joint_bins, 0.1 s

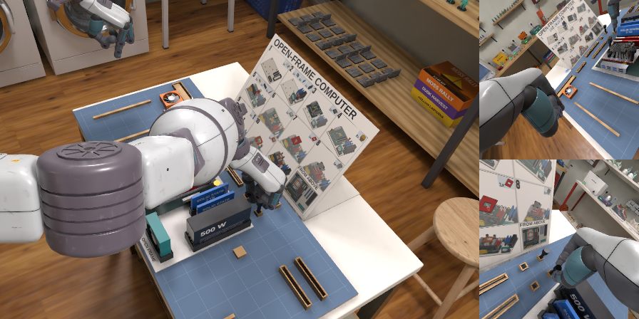R joints 120 27 -124 80 -116 74 -62, 870 -215 68, 0 0 -100, 59 -81 0, 3, tips 21 40 153, 24 73 155, 9 54 85. L joints 133 72 -121 118 67 -44 37, 669 327 183, 0 1 -100, -95 33 0, 0, tips 30 -54 100, 26 -60 154, 8 -54 93. Torso joints 470. Camera 501 -738 926, 33 58 -75, 91 -41 8

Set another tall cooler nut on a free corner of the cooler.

129 128 128 129 128 129 128 0 128 128 128 128 128 128 128 128 126 128 128 128 128 128 128 128 0 128 128 128 128 128 128 128 128 128 128
